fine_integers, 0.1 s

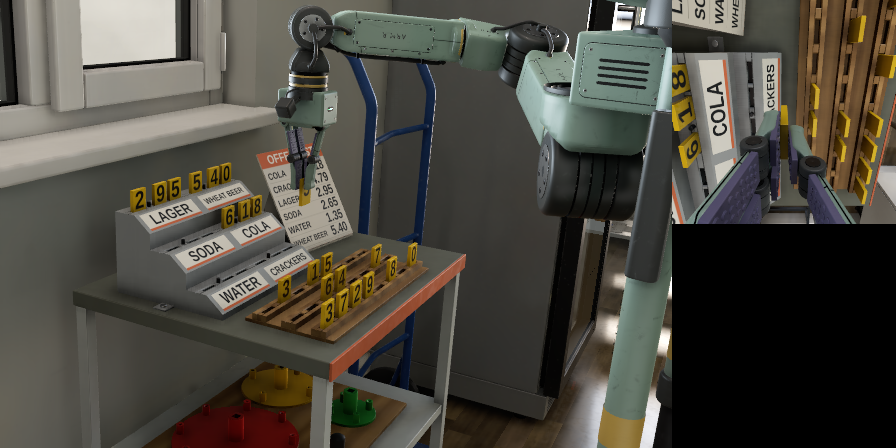R 711 -45 176, -1 0 -100, -99 -17 1, 5. Base. Camera -98 968 485, 57 -77 -28, -80 -60 5
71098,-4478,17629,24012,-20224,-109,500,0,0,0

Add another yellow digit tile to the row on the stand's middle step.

74078,-546,17928,24052,-20245,-32,0,-7,0,-1
